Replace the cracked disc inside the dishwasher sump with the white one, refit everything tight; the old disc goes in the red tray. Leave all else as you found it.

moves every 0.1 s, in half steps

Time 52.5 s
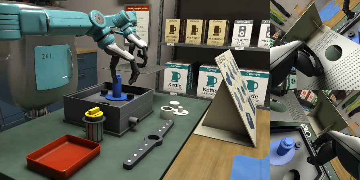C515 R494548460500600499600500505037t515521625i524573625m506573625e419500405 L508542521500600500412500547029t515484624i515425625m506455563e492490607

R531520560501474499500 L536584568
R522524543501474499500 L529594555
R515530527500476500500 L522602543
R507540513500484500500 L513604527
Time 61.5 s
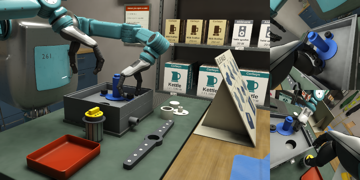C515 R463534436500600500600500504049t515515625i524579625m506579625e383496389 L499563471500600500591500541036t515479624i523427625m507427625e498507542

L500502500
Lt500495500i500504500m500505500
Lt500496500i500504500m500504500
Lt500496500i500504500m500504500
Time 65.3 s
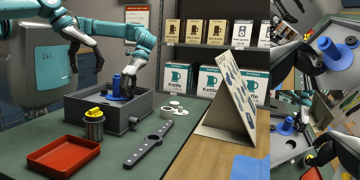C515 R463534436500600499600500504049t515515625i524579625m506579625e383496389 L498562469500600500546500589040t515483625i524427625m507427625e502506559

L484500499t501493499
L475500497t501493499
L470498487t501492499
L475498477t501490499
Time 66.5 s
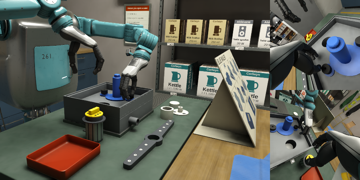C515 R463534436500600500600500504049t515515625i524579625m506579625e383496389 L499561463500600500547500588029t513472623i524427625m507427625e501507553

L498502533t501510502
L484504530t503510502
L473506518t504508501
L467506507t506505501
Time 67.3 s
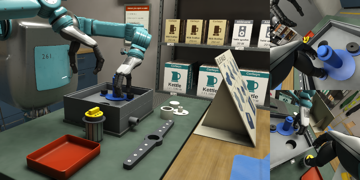C515 R463534436500600499600500504049t515515625i524579625m506579625e383496389 L493561465500600501547500588046t519488625i524427625m507427625e502506556

L514506472t499490499
L527504479t494489499
L535504493t492490499
L537504509499500499500t489497500e501498507
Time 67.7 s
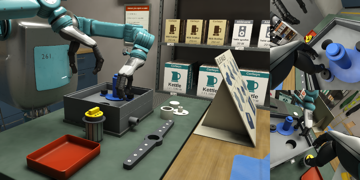C515 R463534436500600500600500504049t515515625i524579625m506579625e383496389 L496561461499600500547500588031t523474623i524427625m507427625e501507551

L525504523t489502500
L514504531t489507502
L500504534t492512502
L487504530t498512502
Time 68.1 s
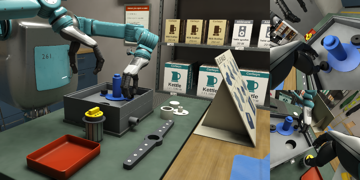C515 R463534436500600500600500504049t515515625i524579625m506579625e383496389 L499561466500600500547500588030t509472623i524427625m507427625e502507556

L487504518t501511502
Lt504509502
Lt506506501
Lt506502501
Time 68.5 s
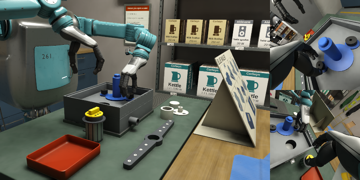C515 R463534436500600500600500504049t515515625i524579625m506579625e383496389 L498561468500600500547500588041t511484625i524427625m507427625e502507558

Lt505500500
L492500500t504498500
L480500500t503497500
L473500496t502495500
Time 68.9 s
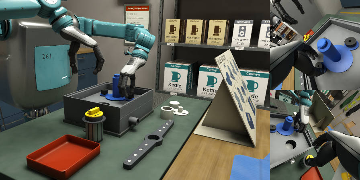C515 R463534436500600499600500504049t515515625i524579625m506579625e383496389 L496561468500600500547500588043t516485625i524427625m507427625e502507559

L475500486t501494499
L483500474t500492499
L493500467t499492499
L509498469t497492499
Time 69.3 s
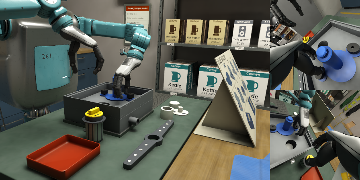C515 R463534436500600499600500504049t515515625i524579625m506579625e383496389 L492561465500600500547500588038t521481625i524427625m507427625e502507555

L523498475t494494499
L531500486t492497499
L534500500t492501500
L528502514t495504500e501496507
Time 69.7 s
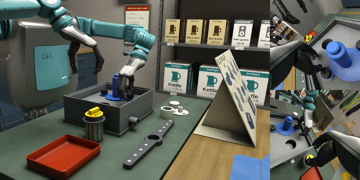C515 R463534436500600500600500504049t515515625i524579625m506579625e383496389 L497561461500600500547500588028t516471623i524427625m507427625e501508552

L523502523t496507501
L510502530t498509502
L497502531t500510502
L484502527t503510502
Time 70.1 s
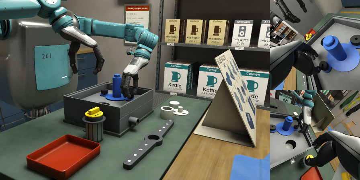C515 R463534436500600500600500504049t515515625i524579625m506579625e383496389 L499561466500600500547500588034t509476624i524427625m507427625e502507556

L473504518t505508501
L469504506t507505501
L472504491t506500500
L480496486t504497500
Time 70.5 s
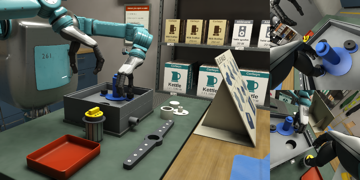C515 R463534436500600500600500504049t515515625i524579625m506579625e383496389 L495561468500600500547500588043t514486625i524427625m507427625e502506558

L490486490t502495500
L506482503t500494500
L524486516t499495500
L532498521t498497500
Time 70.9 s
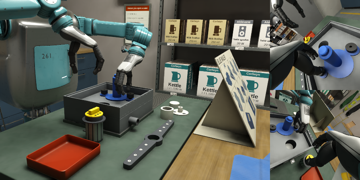C515 R463534436500600500600500504049t515515625i524579625m506579625e383496389 L495558468500600500547500588038t517481625i524427625m507427625e502505559

L530510519
L520518511
L510522504e500506503
L501518501500524500500e497510483
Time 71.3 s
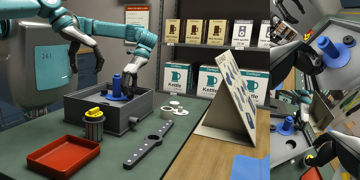C515 R463534436500600500600500504049t515515625i524579625m506579625e383496389 L499561471500600500547500588037t516479625i524427625m507427625e502507561

L500508500500558500500e492516452
L499502499500584500500e483516424
L499500499500592500500t499498500m500501500
L499500499500570500500t499494500i500505500m500505500
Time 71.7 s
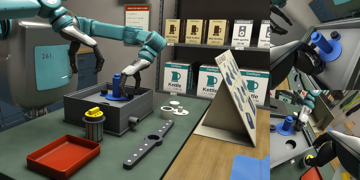C515 R463534436500600499600500504049t515515625i524579625m506579625e383496389 L499562471500600500584500554036t516479625i524427625m507428625e499510547

L499502499500534500500
Lt500494500i500505500m500505500
Lt500499500i500505500m500505500
Li500505500m500505500
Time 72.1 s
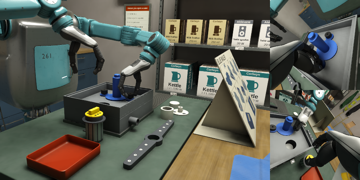C515 R463534436500600499600500504049t515515625i524579625m506579625e383496389 L499563471500600500591500541024t515473625i524434625m507434625e497510542

L500500500i500505500m500505500
L501500501500476500500t500497499i500501500m500501500
L501502501501436499500t501491498i500501499m500501499e522494574
L501502501501406499500t501486497i499504499m499504498
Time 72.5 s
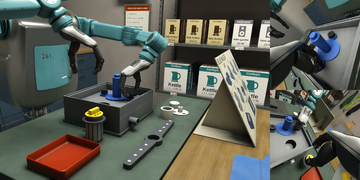C515 R463534436500600500600500504049t515515625i524579625m506579625e383496389 L499563471500600501581499558022t515473625i524436626m507436626e500510549

L501500501499396499500t501485496i499506498m499506497
L500500500497402500500i499507498
L499500499497412500500i499508498m500507498e508458548
L499498499499420501500
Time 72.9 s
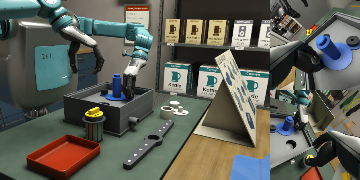C515 R463534436500600500600500504049t515515625i524579625m506579625e383496389 L499563471501600501526499597020t515471624i524436625m506436625e503504564

L500500500499424501500e501470516
L499500501499426501500e500510508
L500498500499432501500e499530501
L501496499499456501500
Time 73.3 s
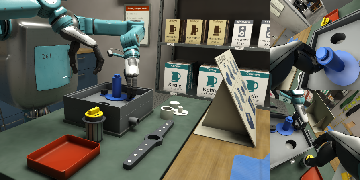C515 R463534436500600500600500504049t515515625i524579625m506579625e383496389 L499563471500600500475500597020t515471624i524436626m506436626e503503566

L501494499500482500500
L500496500
hold
hold
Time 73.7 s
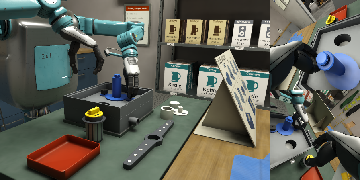C515 R463534436500600500600500504049t515515625i524579625m506579625e383496389 L499562471500600500467500595020t515471624i524436626m506436626e503504565

L500486500
L503470500
L516448510500506500500
L532434521500512500500
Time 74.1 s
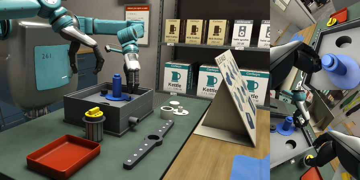C515 R463534436500600500600500504049t515515625i524579625m506579625e383496389 L500556471500600500469500595020t515471624i524436626m506436626e503501567

L559442540500516500500
L578464553500518500500
L589492561500516500500
L590512563500514500500
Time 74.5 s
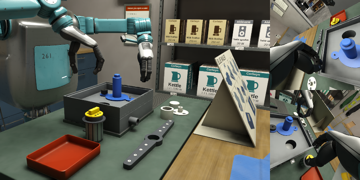C515 R463534436500600500600500504049t515515625i524579625m506579625e383496389 L515548481500600500480500598020t515471624i524436626m506436626e503499577

L587536560500514500500
L582552554500514500500
L568574546500514500500e497536508
L554586537501514499500
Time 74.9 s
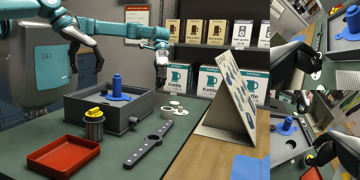C515 R463534436500600500600500504049t515515625i524579625m506579625e383496389 L530556491500600500488500599020t515471624i524436626m506436626e502506582

L534592523501512499500
L517590511501508499500
L507578504
L501562501
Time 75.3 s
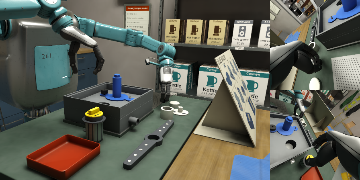C515 R463534436500600499600500504049t515515625i524579625m506579625e383496389 L536576496500600500496500600020t515471624i524436626m506436626e501515579

L500540500499502499500
L500524500
L499512499
hold
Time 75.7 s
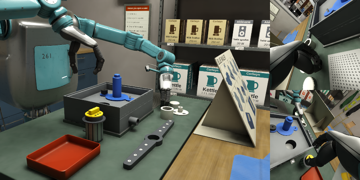C515 R463534436500600499600500504049t515515625i524579625m506579625e383496389 L536582496500600500497500600020t515471624i524436626m506437626e500518578

hold
hold
L500500500t500494499i499504499m500504499
Lt500499500i500500501m500501500
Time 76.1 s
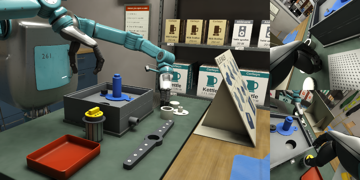C515 R463534436500600500600500504049t515515625i524579625m506579625e383496389 L536582496500600500497500600020t515472624i524436626m506436626e500518578

L500498500t500501500i500499500m500499500
Lt500501500i500498500m500498500
Lt500502499i500498499m500498499
L500498500t500502500i500497500m500497500
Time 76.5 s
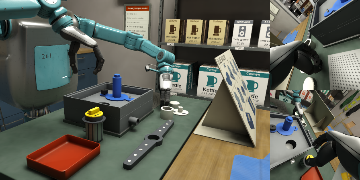C515 R463534436500600500600500504049t515515625i524579625m506579625e383496389 L536582496500600500497500600025t515474624i524434626m506434626e500518578

L500486500t500506500i500493500m500492500
L500470500t500505500m500493500e504478504
L501448499
L501434501m500499500
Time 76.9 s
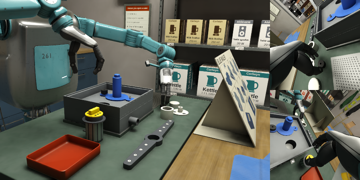C515 R463534436500600500600500504049t515515625i524579625m506579625e383496389 L536574496500600500497500600037t514479624i524427626m506427625e501515579

L500428500t501500500
L499428499500504500500
L490434499500518500500
L480440497501530501500
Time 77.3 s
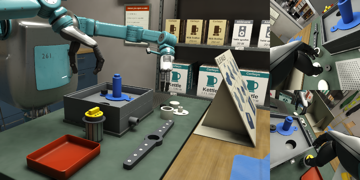C515 R463534436500600500600500504049t515515625i524579625m506579625e383496389 L535560496501600500505500600037t515479624i524427626m506427626e502509581

L466446494501538501500
L452446491500538500500e504476490
L436446490500538500500e504474493
L427448488500538500500e503478494
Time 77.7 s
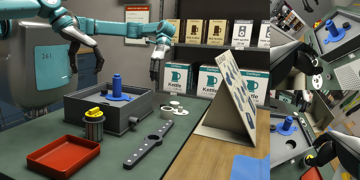C515 R463534436500600500600500504049t515515625i524579625m506579625e383496389 L524549494501600500531500595037t515479624i524427626m506427626e502504579

L417452487500540500500e503482492
L411454484500540503500e501484487
L405460484500538503500e501486484
L402466484501538501500e502488482
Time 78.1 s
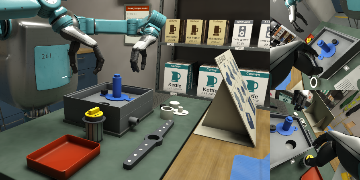C515 R463534436500600499600500504049t515515625i524579625m506579625e383496389 L505540491500600500556500583037t515479624i524427626m506427626e503501577

L402476484500540500500e503492475
L405484484500540500500e502494473
L410494485501538501500
L415504485501538501500
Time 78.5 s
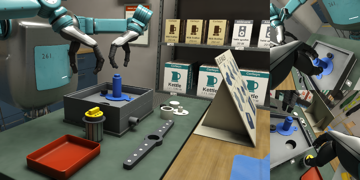C515 R463534436500600499600500504049t515515625i524579625m506579625e383496389 L486537488501600500577499564037t515479624i524427626m506427626e503499571

L425518487500538503500
L436528490499538501500
L452542491499538501500
L463556494500536500500
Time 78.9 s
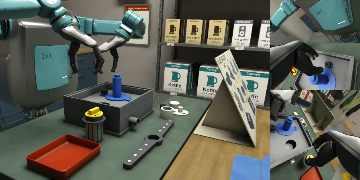C515 R463534436500600499600500504049t515515625i524579625m506579625e383496389 L474542486500600500590500543037t515479624i524427626m506427626e503503563

L480568497501528501500e496530473
L493572499500518500500
L499568499500508500500
L500558500
